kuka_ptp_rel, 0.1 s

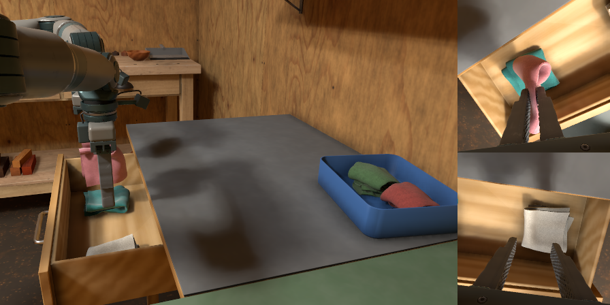R joints 101 34 -105 108 -84 80 73, 576 -153 819, 0 -2 -100, -1 -100 2, 55. L joints 95 23 -92 106 90 -94 60, 570 77 842, 4 11 -99, -38 -92 -12, 12. Torso joints 562. Base. Camera 566 -939 1203, 31 88 -35, 95 -32 3

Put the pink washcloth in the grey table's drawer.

R: PTP_REL {A1 1.05, A2 1.72, A3 0.00, A4 0.70, A5 0.72, A6 0.65, A7 -1.11}
L: PTP_REL {A1 -0.39, A2 -0.81, A3 -0.20, A4 -0.37, A5 -0.20, A6 0.08, A7 1.57}
L: GRIP(8.8)
